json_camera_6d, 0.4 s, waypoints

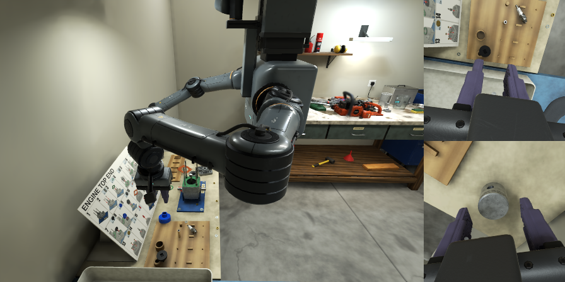R -350 59 1417, 0 89 46, -68 34 -65, 65. L -165 179 669, 0 74 67, 100 1 -2, 30. Base. Camera 772, 0 -89 -46
{"right": {"position": [-0.350, 0.059, 1.417], "rotation": [0.731, 0.317, -0.604, -0.682, 0.338, -0.649], "gripper": 0.065}, "left": {"position": [-0.165, 0.179, 0.669], "rotation": [0.022, -0.674, 0.738, 1.000, 0.013, -0.018], "gripper": 0.030}, "base": [0.000, 0.000, 0.000]}

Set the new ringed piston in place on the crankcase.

{"right": {"position": [-0.350, 0.081, 1.430], "rotation": [0.747, 0.308, -0.590, -0.665, 0.345, -0.662], "gripper": 0.065}, "left": {"position": [-0.165, 0.179, 0.669], "rotation": [0.022, -0.674, 0.738, 1.000, 0.013, -0.018], "gripper": 0.030}, "base": [0.000, 0.000, 0.000]}
